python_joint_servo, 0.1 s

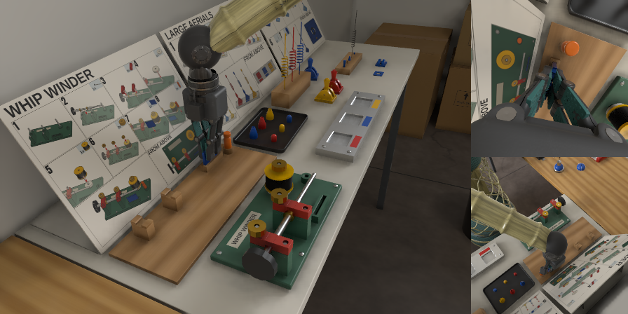R joints 109 4 34 60 140 60 126, 950 -31 52, 0 0 -100, -100 7 0, 6. Torso joints 574. Camera 557 653 537, 36 -75 -55, -91 -40 -5
arm.servo_j([1.899, 0.068, 0.600, 1.046, 2.448, 1.039, 2.192])
arm.gripper.move(0.006)
torso.move(0.574)

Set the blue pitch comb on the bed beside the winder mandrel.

arm.servo_j([1.899, 0.069, 0.600, 1.049, 2.447, 1.037, 2.193])
arm.gripper.move(0.000)
